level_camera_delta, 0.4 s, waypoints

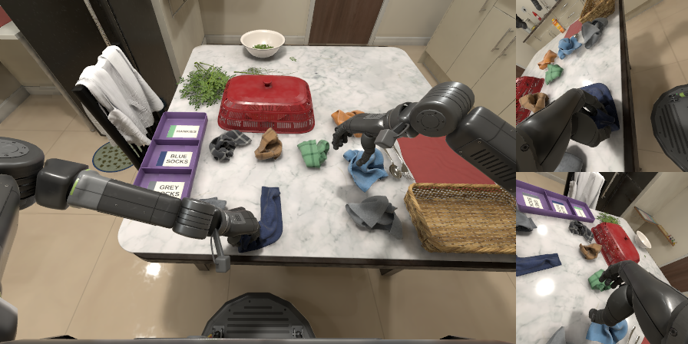R 231 436 386, 0 100 0, -57 0 82, 57, tips 15 11 124, 21 82 125, 4 83 125, -13 83 122, -27 85 109. L -41 620 225, -7 100 -4, -89 -8 -46, 20, tips 15 -31 124, 21 -66 125, 4 -67 125, -13 -64 122, -28 -66 109. Base. Head 0 52. Camera 643, 0 80 60, 100 0 0

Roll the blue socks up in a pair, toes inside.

R500500500500500500499t500500500i500500500m500500500r500500500l500500500 L497500497499512501488t500495500i500507500m500508500r500505500l501505500 B500500500 E499499
